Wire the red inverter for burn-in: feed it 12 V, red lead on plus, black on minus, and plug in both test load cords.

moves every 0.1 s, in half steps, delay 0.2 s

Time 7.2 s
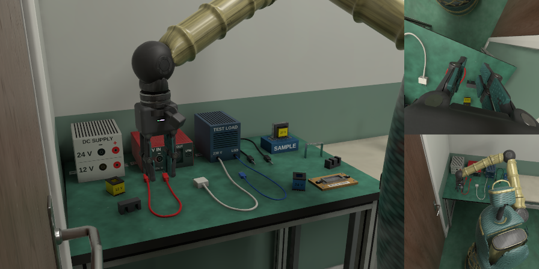C518 R474591453499600502409500458032e569486510

R474542597502510501500
R475544595502510501500
R475544595503510500500
R475544595502510501500
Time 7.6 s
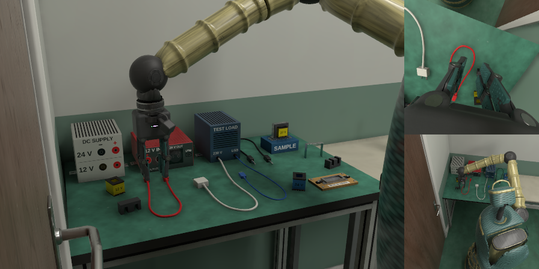C518 R468601474499600502406500465032e570496516

R475542592502508501500
R476540588
R478536579502504501500e491534508
R481532569
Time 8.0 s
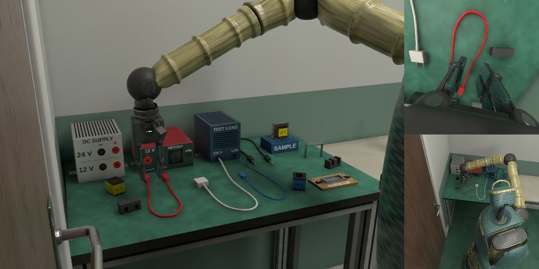C518 R463610495499600502404500472032e570506520

R486522550
R490514535
R495508516
hold
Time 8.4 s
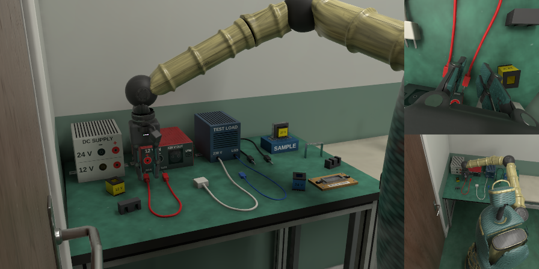C518 R459616508499600502404500473032e569511521

hold
hold
R500498500
hold
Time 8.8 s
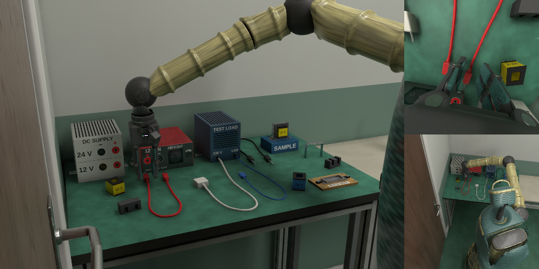C518 R458617510499600503404500473032e568512521

hold
R500498500
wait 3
R500500510
R498504522500502500500
R498516522500504500500
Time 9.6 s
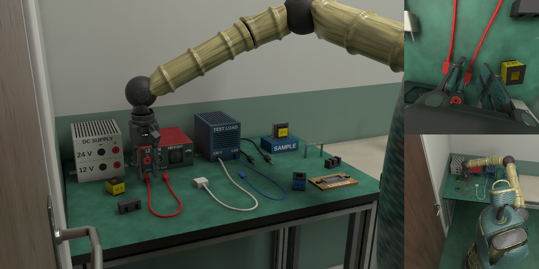C518 R458616510499600503404500473032e569512521

R498524516
R499524507
R500520503
R500512500
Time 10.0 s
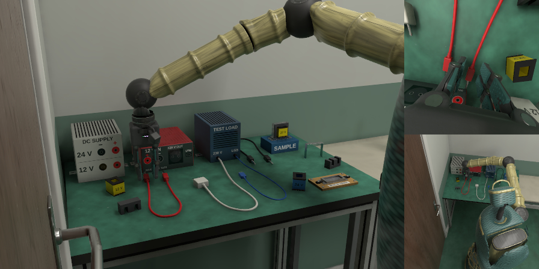C518 R458620514499600503403500475032e568515522

hold
hold
hold
R501500498500500500468
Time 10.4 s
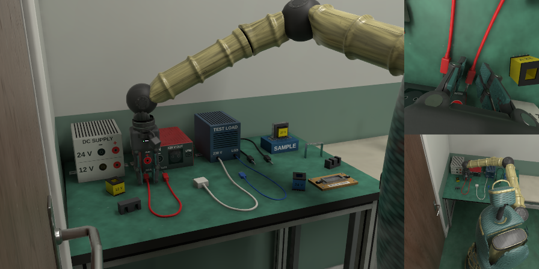C518 R458622514499600503403500475032e568516522

R500500500
hold
hold
hold
hold
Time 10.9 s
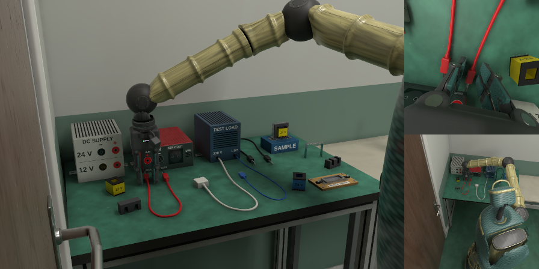C518 R458622514499600503403500475026e568516522

hold
hold
R501490498
R500472497
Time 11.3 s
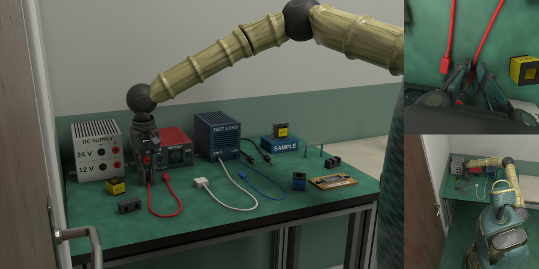C518 R458622514499600503403500475015e568516522

R496450492500498500500
R493432484500492500500
R475434470501490498500
R448456456501490498500
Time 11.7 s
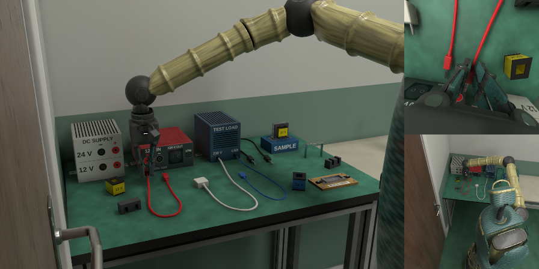C518 R457613513499600503404500472015e569511521

R433492452498492499500
R433522465500494500500e440524462
R452534487
R471528507
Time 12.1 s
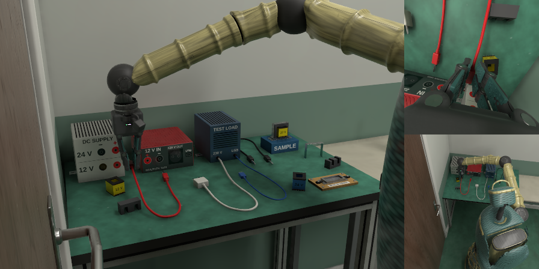C518 R445609504500600503406501466015e558512514

R486516514
R496506512
R500502503
hold
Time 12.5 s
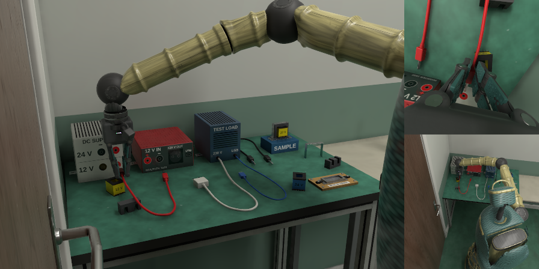C518 R441614505499600503406500466015e555516512

hold
R498500506
R495502509
R493502512
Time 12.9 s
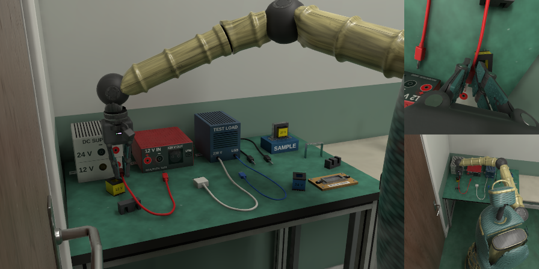C518 R441614506499600503406500466015e555517512

R493502512
R494500513
R493500515502502501500
R495500516
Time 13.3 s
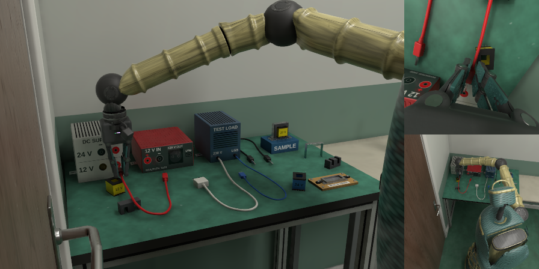C518 R440614509499600503406500466015e554518512

R494500513
R497502510
hold
hold
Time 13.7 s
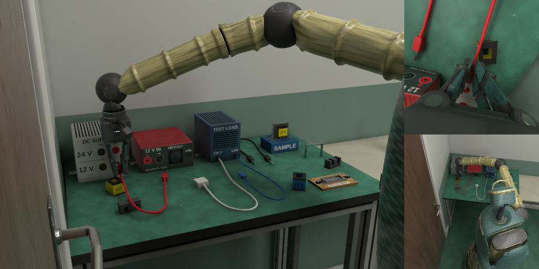C518 R438614511499600503406500467015e553519512

R496500512
R493500522
R489500530
R489502530
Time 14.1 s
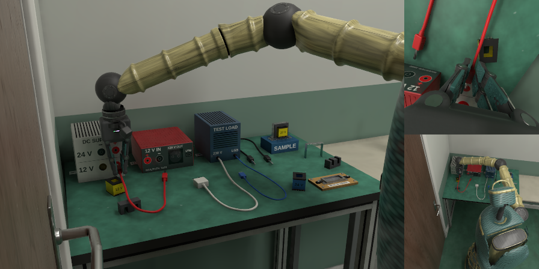C518 R438614513499600503406500467015e553520512

R487502538
R485502542
R489502532
R492502527
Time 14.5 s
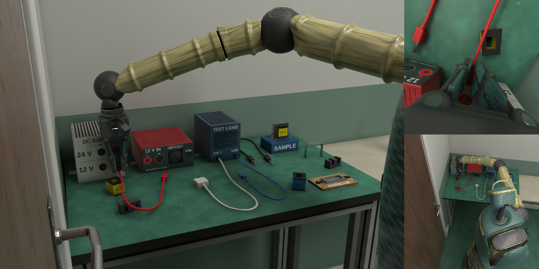C518 R437614516500600501406501467015e551523511

R495502516
R499502504
R500502500
R503502497
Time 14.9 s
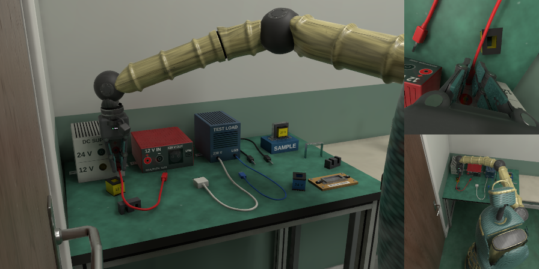C518 R437614516499600502406500467015e552522511

R501502496
hold
hold
R501502498501500498517
hold
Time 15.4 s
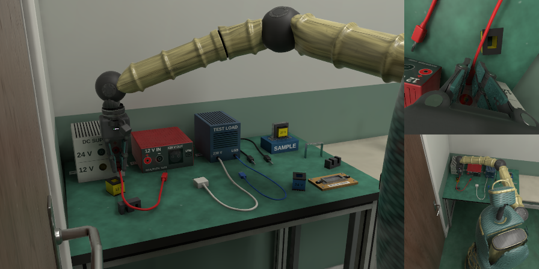C518 R437614516498600503406499466015e553522512

hold
hold
R501490496
R502476494
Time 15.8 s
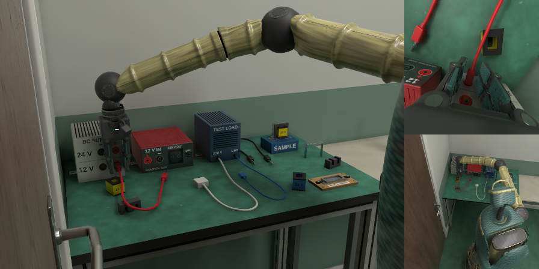C518 R437614516499600503406500466032e552522511

R510458490500504500500
R521446486500508500500e523452506
R540452488500516500500e536446513
R562472496500526500500
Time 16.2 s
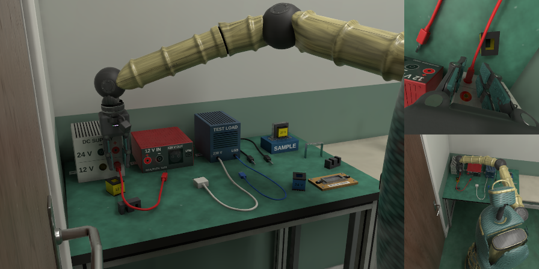C518 R438608514499600503405500468032e555516512

R577492503498532499500
R579498507498534499500
R579500504498536499500
R577500503498534499500
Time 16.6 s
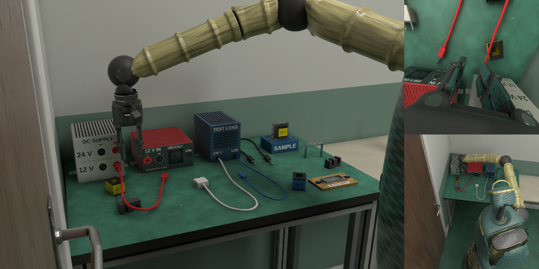C518 R452603514499600503401500487032e567506518

R572506503498530499500
R563520504498524499500
R546528503500516500500
R527530501
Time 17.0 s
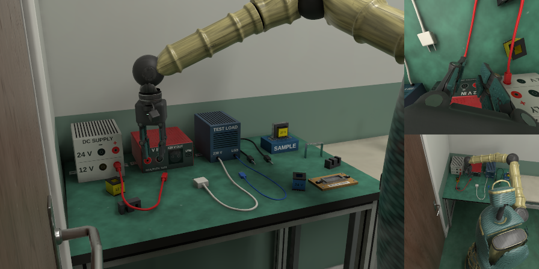C518 R468604515500600503401500511032e579501524

R512520497
R504510498
hold
hold
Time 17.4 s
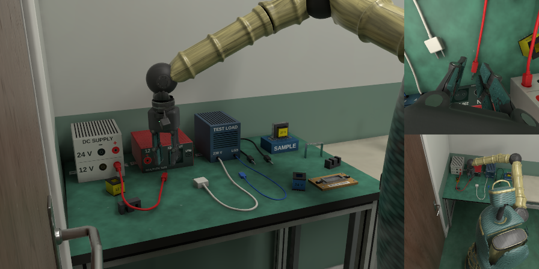C518 R473609516500600503401499515032e581502525

hold
R496512499498494499500
R491528498500488500500
R488544498500486500500e478524498
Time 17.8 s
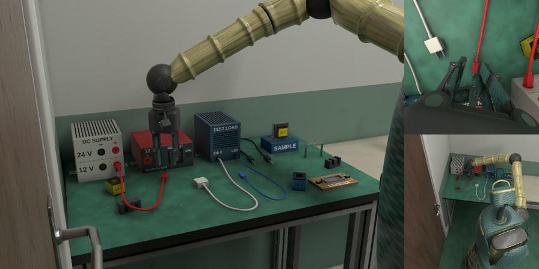C518 R473610516500600503401500514032e581503525

R488550498500486500500
R493544499
R497534500
R500518500
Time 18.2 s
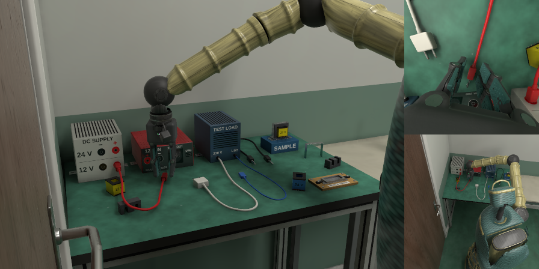C518 R470620515500600503400500505032e577508525

hold
hold
hold
R500500500500500500468
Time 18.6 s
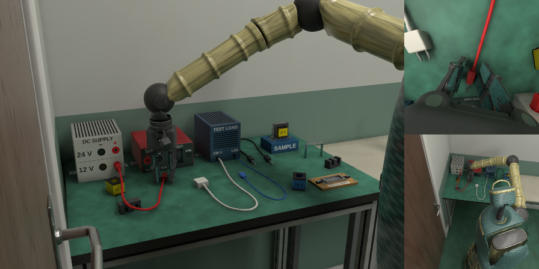C518 R470622515500600503400500505032e576510525

hold
hold
hold
hold
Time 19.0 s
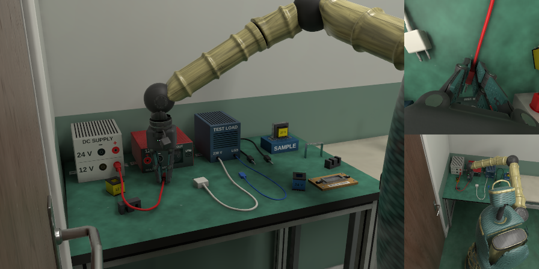C518 R470623516500600503400500505015e576510525

hold
R501496498
R501484498500498500500
R502470497500496500500
R502464494500490500500
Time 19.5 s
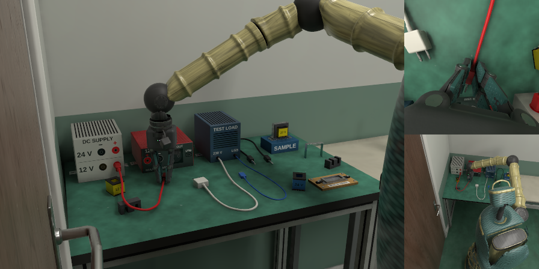C518 R470622515500600503400500505015e577509525

R501466493500482500500
R493470492500474500500
R483470489500468500500
R473474489500468500500
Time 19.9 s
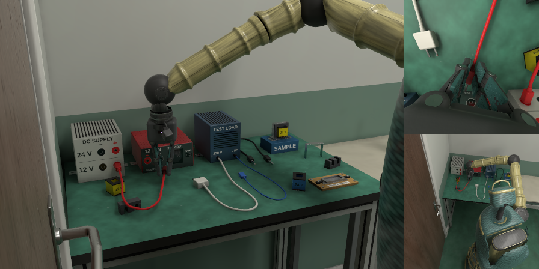C518 R471615514500600503400500495015e579506526

R465484490500470500500
R471500495500476500500
R482512503500484500500
R490516510500492500500
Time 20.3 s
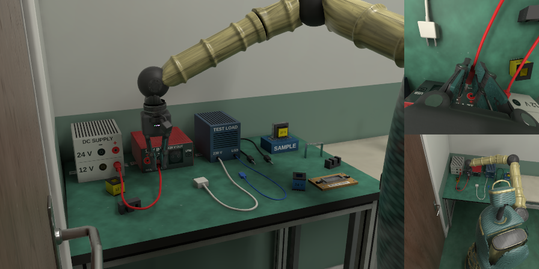C518 R465610512499600503404500472015e575508524

R492514517500496500500
R496508512
hold
hold
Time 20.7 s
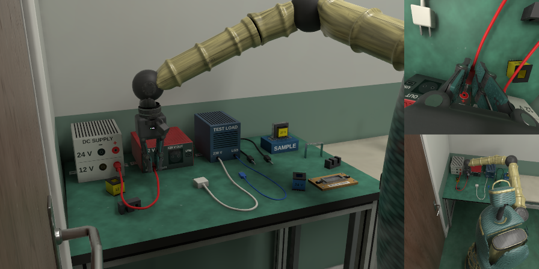C518 R463614515500600502406500466015e574511524

hold
hold
hold
R501500498
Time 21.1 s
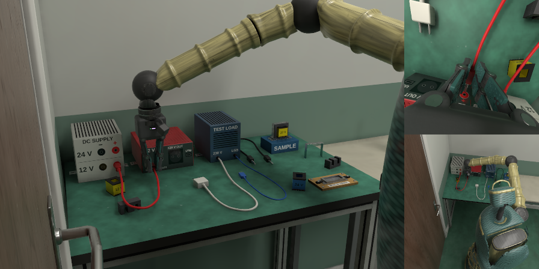C518 R463614515499600503406500466015e574511524

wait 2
R498500499
hold
R500500500
R496500505
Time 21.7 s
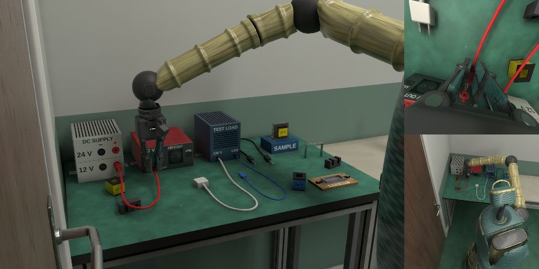C518 R463614515499600503406500466015e574511524

R494500511
R493500512
R494500513
R496500515502500501500
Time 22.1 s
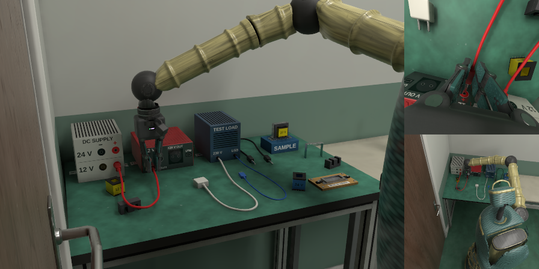C518 R462614517499600502406500467015e573512524

R496498515
R497500510
hold
hold
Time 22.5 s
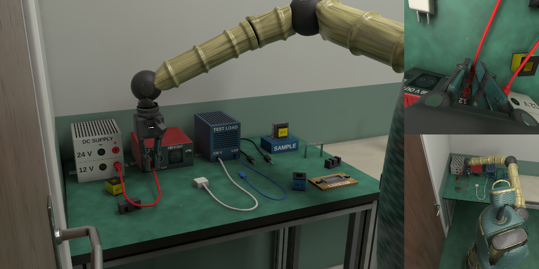C518 R461614519499600503406500466015e573513524

R497500510
R493500522
R489500530
R489500532
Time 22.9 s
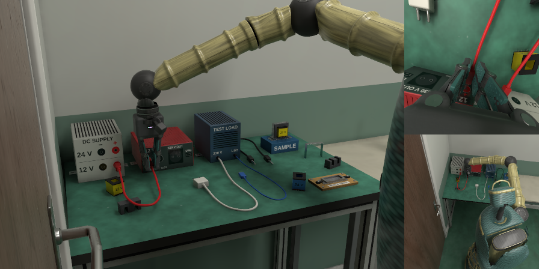C518 R460614521499600503406500467015e572514524

R488500537
R486502540
R490502528
R490502525
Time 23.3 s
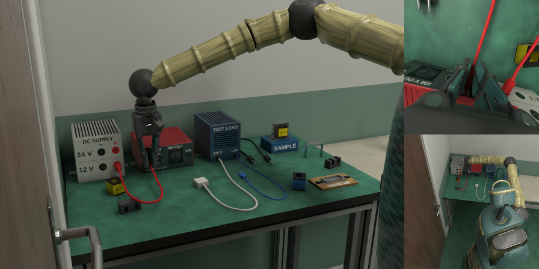C518 R459614524500600501406500466015e571516524

R496502515e503484497
R499502504
R501502498
R503500497
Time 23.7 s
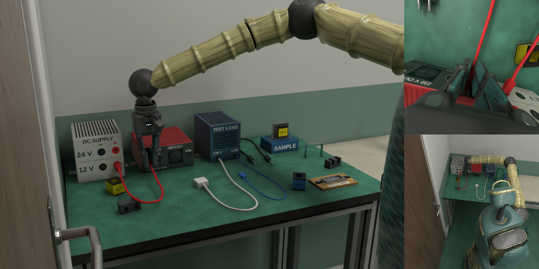C518 R459614524499600502406500466015e572514524

R501500496
hold
hold
R502500497500502500517
hold
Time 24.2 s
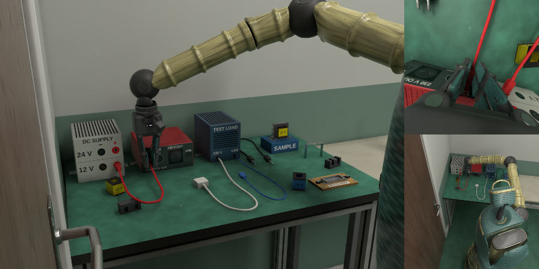C518 R459614524499600503406500466015e572514524

hold
hold
R500490497
R502470491
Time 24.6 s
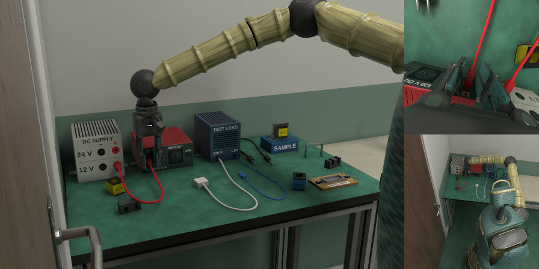C518 R459614524499600503406500467032e572514524

R509452489501504498500
R518444487501514498500
R527456488500524500500
R534476496500532500500
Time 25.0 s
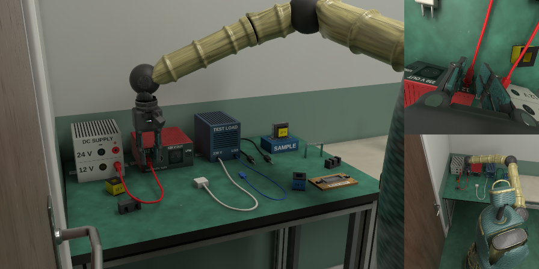C518 R460607522499600503405500469032e575508524

R537496502498538499500
R539500503498540499500
R539500503500540500500
R540498501500538500500
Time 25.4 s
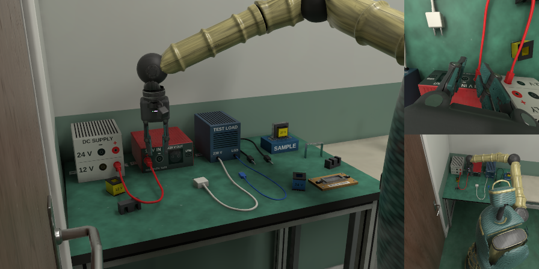C518 R468603522500600503400500494032e581503525

R540500501500538500500
R537500502500540500500
R537500502500540497500
R539500503500538497500e521476499
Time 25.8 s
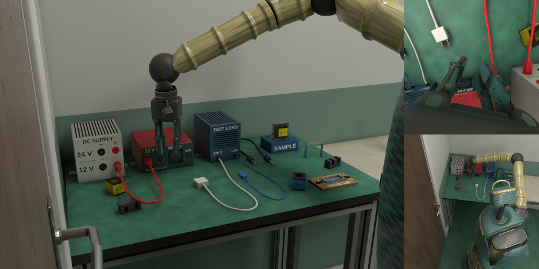C518 R476603522500600503403499523032e587498527

R539498503500538500500
R539498503500538500500
R540500501500540500500
R539500503500540500500
